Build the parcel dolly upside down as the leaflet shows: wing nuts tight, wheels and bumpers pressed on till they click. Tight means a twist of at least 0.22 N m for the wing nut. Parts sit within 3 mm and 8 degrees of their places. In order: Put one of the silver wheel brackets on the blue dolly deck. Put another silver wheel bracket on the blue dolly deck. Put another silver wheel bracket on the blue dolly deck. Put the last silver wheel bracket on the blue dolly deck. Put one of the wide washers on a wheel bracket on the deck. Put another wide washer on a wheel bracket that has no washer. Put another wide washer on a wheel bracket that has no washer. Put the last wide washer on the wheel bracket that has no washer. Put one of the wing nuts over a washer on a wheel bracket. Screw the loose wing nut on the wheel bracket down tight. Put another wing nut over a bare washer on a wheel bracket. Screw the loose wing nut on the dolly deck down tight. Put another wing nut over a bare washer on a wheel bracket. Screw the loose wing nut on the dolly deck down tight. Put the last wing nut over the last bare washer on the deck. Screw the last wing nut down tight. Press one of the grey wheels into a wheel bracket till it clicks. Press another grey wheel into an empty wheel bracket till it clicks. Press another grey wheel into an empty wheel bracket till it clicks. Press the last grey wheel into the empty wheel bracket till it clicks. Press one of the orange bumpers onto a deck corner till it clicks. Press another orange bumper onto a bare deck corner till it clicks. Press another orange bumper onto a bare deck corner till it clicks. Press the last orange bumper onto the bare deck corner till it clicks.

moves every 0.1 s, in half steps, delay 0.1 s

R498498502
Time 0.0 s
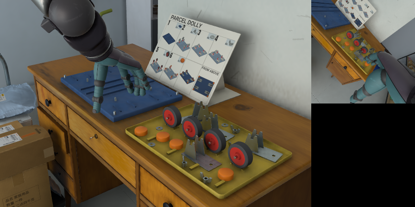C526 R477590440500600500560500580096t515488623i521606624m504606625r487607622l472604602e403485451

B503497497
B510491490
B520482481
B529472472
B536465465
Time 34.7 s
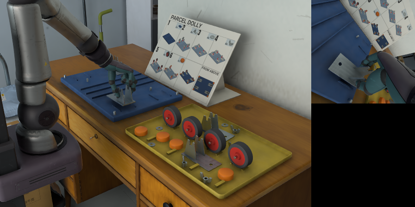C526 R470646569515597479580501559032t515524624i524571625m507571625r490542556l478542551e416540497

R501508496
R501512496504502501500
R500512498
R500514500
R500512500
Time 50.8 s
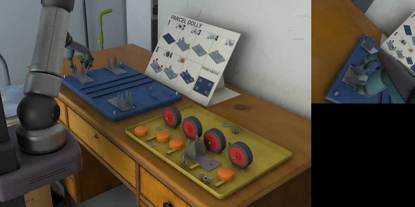C526 R417647642502600497581500559049t515515624i524579626m506579626r490540566l479539559e424558549

R538396447500530500500t500506499i500496499m500497499r500500499
R550420430500540500500t500501500i500499500m500499500r500500501
R560448417500548502500r500500501
R562466414500550502500t500499500i500501500
R564480412500552500500
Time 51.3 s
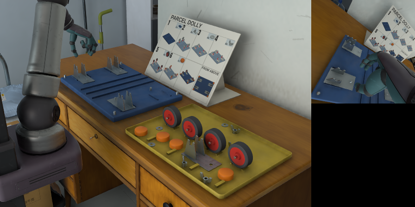C526 R425629632501600497591501541045t515517624i524577626m506577625r490540566l479539559e424551538

R564488412500552500500
R566494412500552500500e507484461
R567496410500552500500
R564498412500552500500
R564498412498552500500
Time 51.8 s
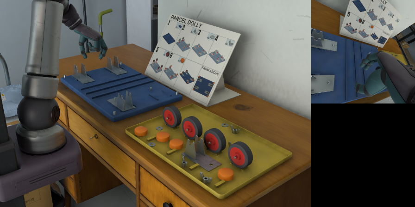C526 R438626615499600498600501507045t515517624i524577625m506577626r490540567l479539559e424547528

R564500412498552500500
R564500412500552500500
R565500410500552500500
R565498410500552500500
R564498412500552500500
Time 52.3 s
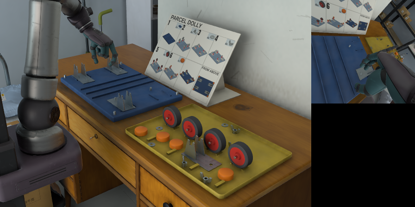C526 R450626598498600499596501471045t515517624i524577625m506577626r490540567l479539559e424544521

R564500412498552500500
R564498412498552500500
R564500412498552500500
R564498412500552500500
R564498412500552498500
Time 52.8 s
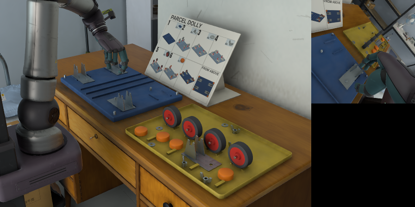C526 R463626581498600499580501440045t515517624i524577625m506577626r490540567l479539559e425543515

R562500412500552498500
R564500412500552500500
R564500412500552500500
R564498412500552500500
R564500412500550500500
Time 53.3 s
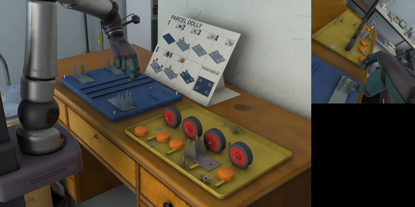C526 R476627564498600500553501415045t515517624i524577625m506577626r490540567l479539559e425542512

R565500410498552500500
R565500410498552500500
R564500412498552498500
R564498412500552498500
R562498412500552498500
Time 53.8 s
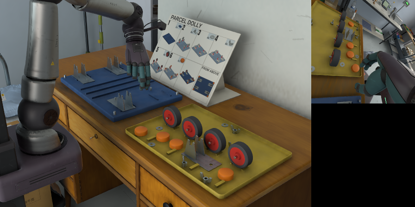C526 R489627547498600500520501402045t515517624i524577625m506577626r490540567l479539559e428542511

R562500412500552500500
R564500412500550500500
R564500412500550500500
R564498412498552500500e550514505
R562500412498552500500
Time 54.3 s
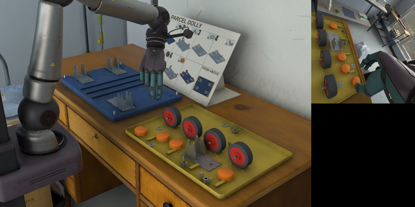C526 R502627530499600501485501401045t515517624i524577625m506577626r490540567l479539559e435544513

R562500412498552500500
R562502412500552498500
R562504412500550498500
R564508412500550498500
R564516412498550500500
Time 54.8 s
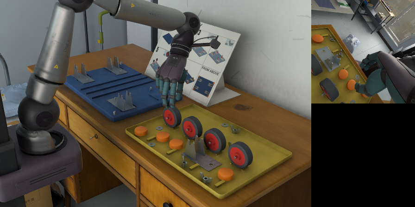C526 R515627513499600501451500413045t515517624i524577625m506577626r490540567l479539559e446548514

R564530414498552500500
R560548417498548500500
R543570437500536500500
R525582461500522498500
R509566481
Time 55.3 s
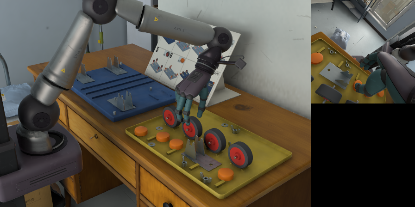C526 R527634497499600500425500433045t515517624i524577625m506577626r490540567l479539559e463556514

R501540494
hold
R498504500500500500500
hold
hold
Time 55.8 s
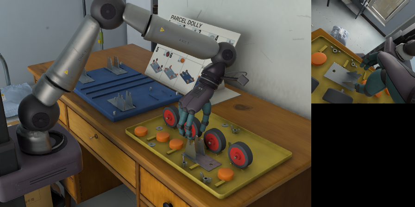C526 R529643495500600500422500437045t515517624i524577625m506577626r490540567l479539559e466559514

R500512500
R500524502e510506497
R499540504
R500546502
R500546502
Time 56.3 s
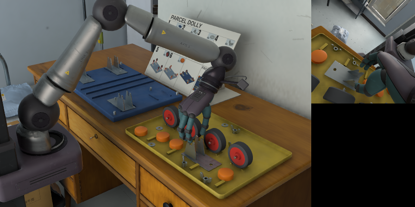C526 R529647495500600500422500437045t515517624i524577625m506577626r490540567l479539559e468560514

R500540500
R498526500
hold
R498504500
hold
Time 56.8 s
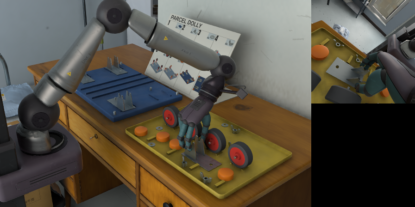C526 R529653495500600500422500437045t515517624i524577625m506577626r490540567l479539559e470562515

Rt500506500i500494500m500494499
Rt500503500i500499500m500498499r500500499
Rt501515498i499493499m500493498r500500498l500500499
Rt500503500i500495500m500496500r500500499l500500501
Rt500497501i500499501m500501501l500500501
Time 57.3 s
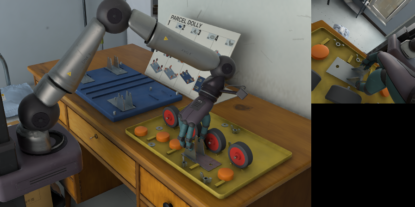C526 R529653496500600500422500437035t515523624i524573625m506573624r490540565l479539559e470562515

Rt501512498i499495499m500495499r500500499l500500499
Rt503528492i498488497m500488496r500500497l500500497
Rt504536486i498482495m500483494l501500497
Rr500500497l501501497
Rt504536486i498480494m499481493r500500497
Rt503535486l500500498
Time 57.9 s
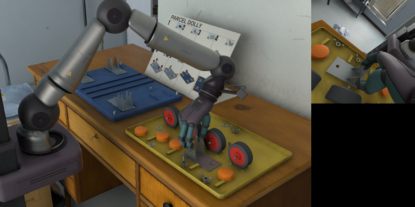C526 R529653496500600500422500437032t515525624i523572625m507572625r490540562l479540556e470562515

Rr500500497l500500498
hold
Rr500501498l500501498
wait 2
Rr499501499l500501498
R498500500
hold
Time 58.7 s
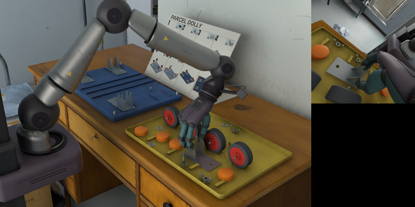C526 R529653495500600500422500437032t515525624i523571625m506572625r490541557l478541551e470562515

Rr500501499
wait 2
R500476502
R501450504500496500500
R497414508500486500500
R491390509500476500500
R484392512498464500500
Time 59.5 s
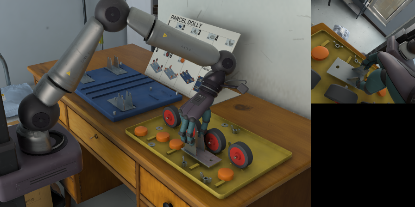C526 R529647496499600501424500435032t515525624i523571625m506572625r490542556l478542551e468560515

R480408515498458500500
R476432517500452500500
R476450517500450500500
R476464517500450500500
R476474517500450500500
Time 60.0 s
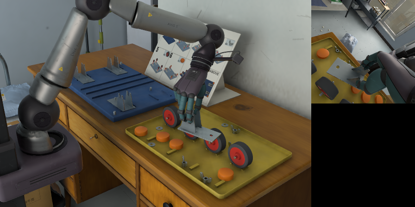C526 R526631499499600500445500416032t515525624i523571625m506572625r490542556l478542551e455552514

R476482517500450500500
R476486517500450500500
R476490517500450498500
R477492517500450498500
R477494519500448498500
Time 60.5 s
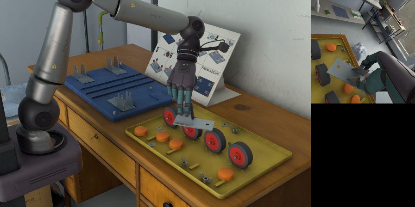C526 R521627503499600500477500403032t515525624i523571625m506572625r490542556l478542551e444546511

R477496521500448500500
R476498525500448500500
R478498525500450500500
R480498530500450500500
R479496534500450500500
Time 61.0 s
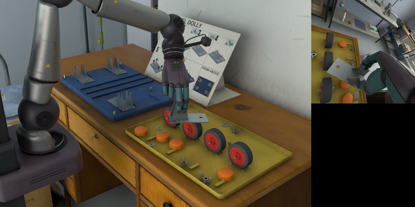C526 R517627507499600500512500401032t515525624i523571625m506572625r490542556l478542551e434543507

R481496538500450500500
R480496540500448498500
R482498544500450498500
R482498546500450500500
R483498550502450500500
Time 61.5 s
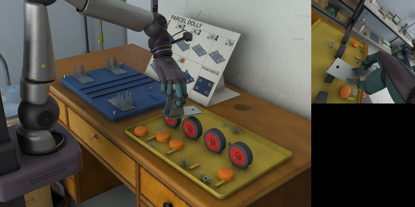C526 R513627515499600500545500411032t515525624i523571625m506572625r490542556l478542551e425541503

R483496552502448500500
R484498556502448500500
R484498560500450500500
R485498565500450498500
R487496567500450498500
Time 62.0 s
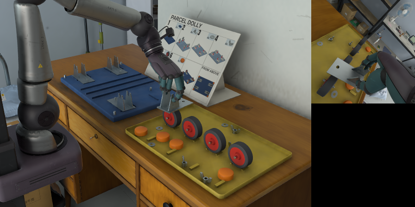C526 R510627526499600500573501432032t515525624i523571625m506572625r490542556l478542551e420540499

R489496569502448500500
R488496573502448500500
R490498577502448500500
R489498579500450500500
R491498584500450500500
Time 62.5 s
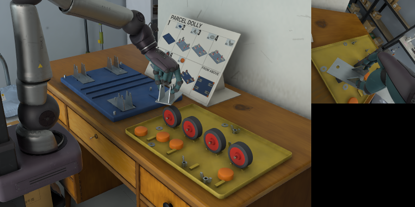C526 R508627540499600499592501462032t515525624i523571625m506572625r490542556l478542551e418540498

R492498588502450500500
R492498590502450500500
R492498590502450500500
R492500590502450500500
R492504590502448498500
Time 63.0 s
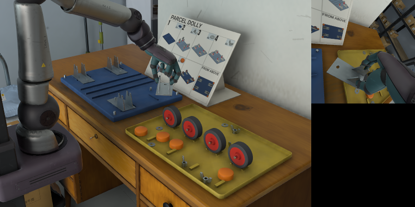C526 R507627558499600499600501495032t515525624i523571625m506572625r490542556l478542551e420540500

R492508590502448498500
R492510592502448500500i499481495r500501499
R492516590502450500500
R492522590502450500500
R492536588502450500500e554514534
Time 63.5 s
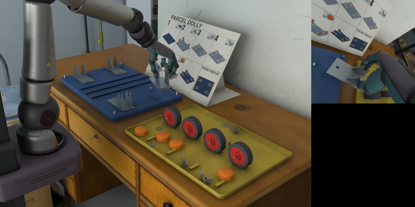C526 R505629576499600499595501530032t515525624i524571625m506572625r490543556l478542551e426541506

R493550584502454500500e562518537
R493560564502464500500
R494560542502476500500
R495544522502486500500
hold
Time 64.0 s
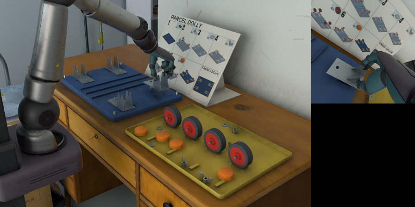C526 R504639591499600499583502556032t515525624i524571625m506572625r490543556l478542551e436544512

hold
hold
hold
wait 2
R501496496
R503496496
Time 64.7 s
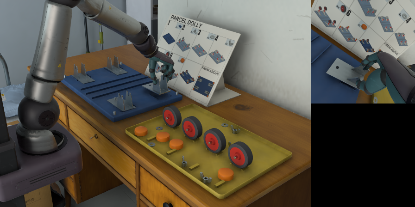C526 R504643593499600499581501558032t515525624i524571625m506572625r490543556l478542551e438545514

hold
hold
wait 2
R501498496506502501500
R503500494510504503500
R503506492510504503500
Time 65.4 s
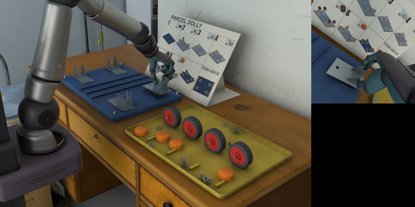C526 R504643593499600499581501558032t515525624i524571625m506572625r490543556l478542551e438545514

R501510494
R499512496
R498512498
R498512498
R500512498
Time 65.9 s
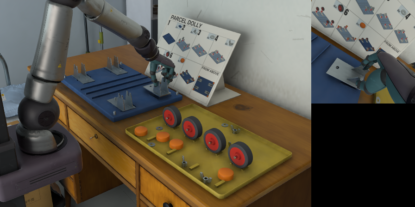C526 R504645592498600503582500557032t515525624i524571625m506572625r490543556l478542551e439545514

R500512498
R500514498
R498514498
hold
hold
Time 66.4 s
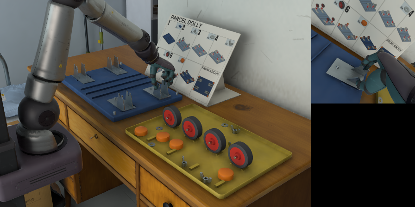C526 R504648592498600503582500557032t515525624i524571625m506572625r490543556l478542551e440546515

hold
Rt504531489i498484496m499484495
Rt501514497i499493499m499493499
R500498498t500499500i500501500m500501500
Rt500497500i500503500m500502500
Rt500496500i500504500m500504500
Rt500491500i500508500m500508500r500499504l500499503
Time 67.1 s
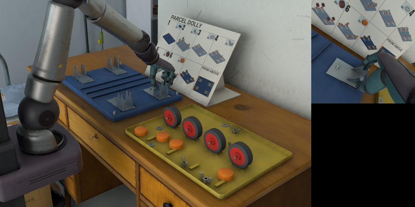C526 R504649592498600503582500557037t515522624i524574626m506574625r490543556l478542551e440546516

Ri500504500m500506500r500499503
Rt500496500m500501500r500498506l501498506
R498496498r500499504l500499503
R498484498r500500504l500500502
R498468498r500500503l500500502
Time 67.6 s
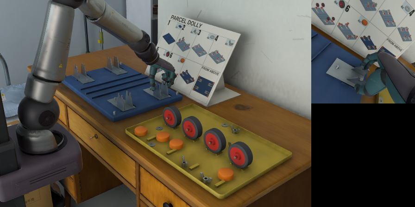C526 R504648592497600504582500557049t515515624i524579626m506579625r490541562l478540556e440546515

R500458498
R500456498r500500502
R500468498r500500502l501500501
Rr500499501l501500501
R498492498
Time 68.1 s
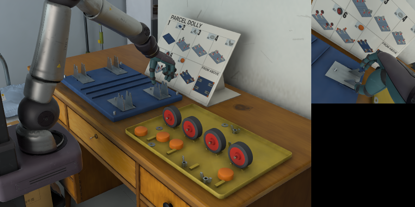C526 R504642592498600504582500557049t515515624i524579626m506578625r490541566l479540558e438545512

Rl500500501
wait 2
Ri499500500
Rt500498501i498504501m500495498
Rt500489501i496513501m499479488
Rt501480500i495521499m499468468
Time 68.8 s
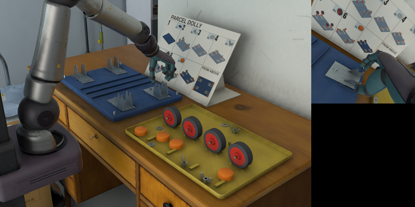C526 R504641592498600504582500557050t514513625i523582626m506574624r490540566l479540559e438544512

Rt500478498i494520497m500474459
Rt500484497i495513497m501488469
Rm501498483
Rm500500492
Rm500500496
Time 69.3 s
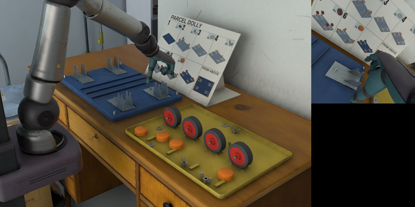C526 R504641592498600504582500557072t515488623i515606624m506544577r490540566l479540559e438544512

hold
Rt501506502i500494502
R506494485498498498500t501516501i500482499
R517492464497498495500t500516499
R531490434493496493500t500511496i500489493
R545494405489494490500t500509491i501488484
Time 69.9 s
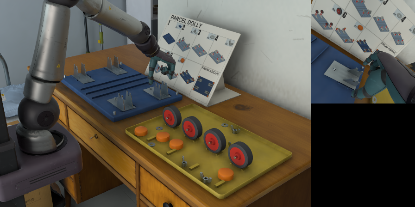C526 R505641590498600503582500557049t516502624i515589624m506544574r490540566l479540559e437544511

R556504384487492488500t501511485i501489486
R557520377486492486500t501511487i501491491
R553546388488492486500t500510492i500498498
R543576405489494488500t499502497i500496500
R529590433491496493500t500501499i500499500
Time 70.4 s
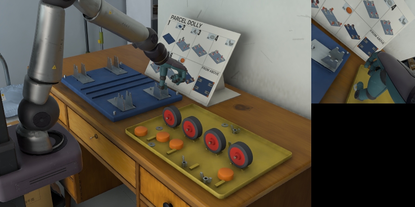C526 R516643570506600495579498561025t517519607i516574608m506544574r490540566l479540559e437543505

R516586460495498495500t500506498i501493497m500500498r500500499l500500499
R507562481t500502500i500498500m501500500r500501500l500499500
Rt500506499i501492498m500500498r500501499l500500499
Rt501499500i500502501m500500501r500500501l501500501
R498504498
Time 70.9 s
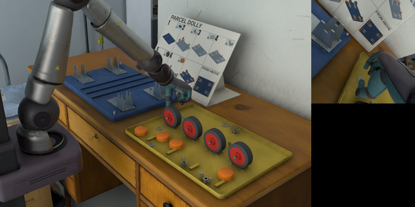C526 R520657561510599491578498563018t516523606i517568607m507544573r490541565l478539559e443545509

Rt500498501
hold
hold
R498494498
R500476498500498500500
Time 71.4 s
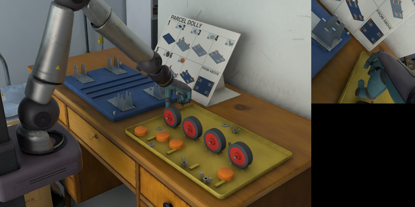C526 R520658561510599491578498563020t517522607i517571607m506544574r490540566l479539560e443546510

R501456496500496500500
R505440491502488500500
R508432485502478502500
R513434480504470503500e508500412
R513444476503460505500e518506410
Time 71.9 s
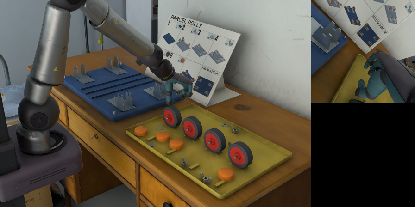C526 R520651560510599492575498567020t516522607i517571607m506544574r490540566l479539560e442544501

R515458476505456505500
R516470474505452505500
R518478474505452505500
R518484472505452505500
R518490472505452505500
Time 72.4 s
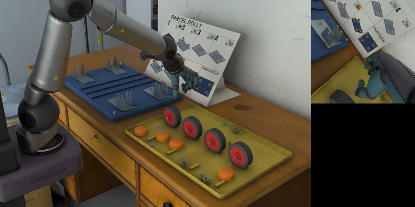C526 R523643556508600497553498585020t516522607i517571607m506544574r490540566l479539560e448547484

R518494470505452505500
R518500470503452505500
R518506472503452505500
R518514472501452506500
R518522472501452506500
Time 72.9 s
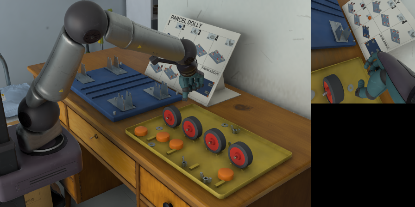C526 R527642551505600502522497597020t516522607i517571607m506544574r490540566l479539560e460557469

R518538474499454506500
R515560476499456506500
R513572480499464506500
R508574487499474504500
R503560492
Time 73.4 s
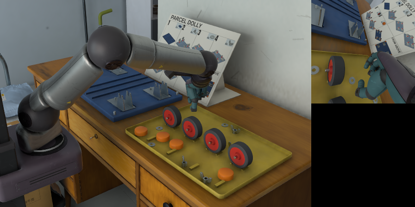C526 R531651546501600502491498600020t516522607i517571607m506544574r490540566l479539560e473570464

hold
hold
hold
hold
R498500500
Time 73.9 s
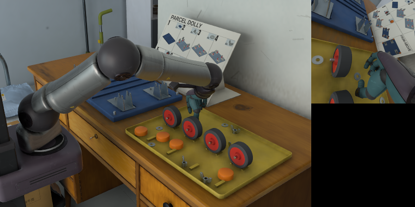C526 R531658545500600502485498599020t516522607i517571607m506544574r490540566l479539560e477575463

hold
hold
hold
R496498501
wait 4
R500514500500498500500
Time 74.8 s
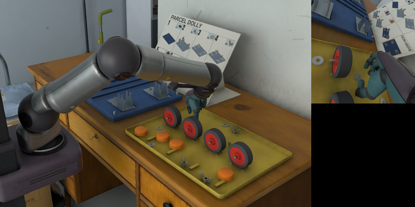C526 R531658545500600502485498599020t516522607i517571607m506544574r490540566l479539560e477575463

R500530500
R500542500
R500540500
R498530500
hold
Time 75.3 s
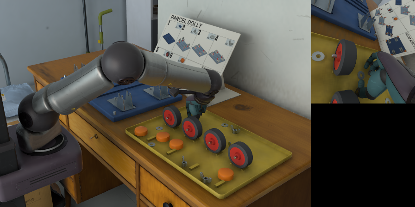C526 R531664545499600502484498599020t516522607i517571607m506544574r490540566l479539560e479578463

hold
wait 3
Rt501505500i500495500
hold
R498500500i500495500
Ri500495500
